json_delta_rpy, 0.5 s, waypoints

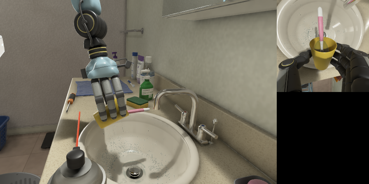R 472 -386 87, 11 -30 -95, -32 -91 26, 61, tips 0 -45 176, 30 41 178, 0 40 178, -30 36 178. Camera 250 -875 323, 53 79 -30, 84 -55 4

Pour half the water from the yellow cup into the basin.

{"arm": {"position": {"x": 0.0, "y": 0.1, "z": 0.5}, "grip": 0.31, "thumb": {"thumb_x": 0.0, "thumb_y": 11.8, "thumb_z": -1.8}, "index": {"index_x": 0.0, "index_y": -5.5, "index_z": -0.3}, "middle": {"middle_x": 0.0, "middle_y": -7.2, "middle_z": -1.0}, "ring": {"ring_x": 0.0, "ring_y": -5.2, "ring_z": -1.4}}}
